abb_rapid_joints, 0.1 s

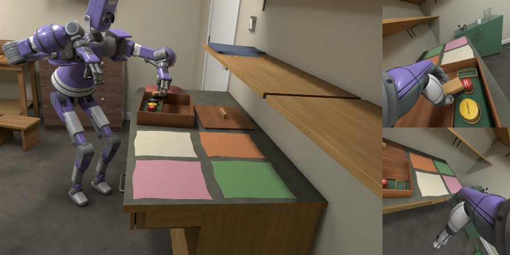R joints 126 71 -66 115 77 -87 42, 515 -293 223, 0 0 -100, 100 0 0, 96, tips 15 -12 123, 21 106 124, 4 106 125, -13 107 122. L joints 110 44 -70 107 61 -62 45, 588 65 116, 6 -21 -98, -92 37 -13, 30, tips 15 -23 124, 24 -68 125, 7 -68 125, -10 -43 56. Torso joints 313. Base. Camera 1690 -1075 585, -56 73 -38, 77 64 9
T_ROB_R: MoveAbsJ [126.5,71.0,-65.8,115.0,76.7,-86.8,41.9], vmax, fine, tool0;
T_ROB_R: g_MoveTo 96.0;
T_ROB_R: Set_thumb [15.0,-12.1,123.0];
T_ROB_R: Set_index [21.1,105.7,124.2];
T_ROB_R: Set_middle [3.9,106.4,125.3];
T_ROB_R: Set_ring [-12.5,106.8,121.6];
T_ROB_L: MoveAbsJ [109.7,44.0,-69.7,107.3,61.4,-62.4,44.6], vmax, fine, tool0;
T_ROB_L: g_MoveTo 29.6;
T_ROB_L: Set_thumb [14.8,-23.4,124.3];
T_ROB_L: Set_index [23.9,-68.0,125.2];
T_ROB_L: Set_middle [6.6,-68.0,125.1];
T_ROB_L: Set_ring [-9.8,-43.1,55.8];
Set_torso [313.3];
Set_base [0.0,0.0,0.0];

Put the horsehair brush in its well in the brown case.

T_ROB_R: MoveAbsJ [126.5,71.0,-65.7,115.0,76.7,-86.9,41.9], vmax, fine, tool0;
T_ROB_R: Set_thumb [14.9,-12.0,123.1];
T_ROB_R: Set_index [21.1,105.6,124.3];
T_ROB_R: Set_middle [3.9,106.3,125.3];
T_ROB_R: Set_ring [-12.6,106.7,121.6];
T_ROB_L: MoveAbsJ [110.7,36.2,-70.0,97.5,67.2,-59.4,33.0], vmax, fine, tool0;
T_ROB_L: g_MoveTo 14.9;
T_ROB_L: Set_thumb [15.9,-37.4,121.3];
T_ROB_L: Set_index [23.3,-61.7,124.2];
T_ROB_L: Set_middle [6.3,-63.1,123.3];
T_ROB_L: Set_ring [-9.8,-43.2,55.9];
Set_base [0.1,-0.1,0.0];
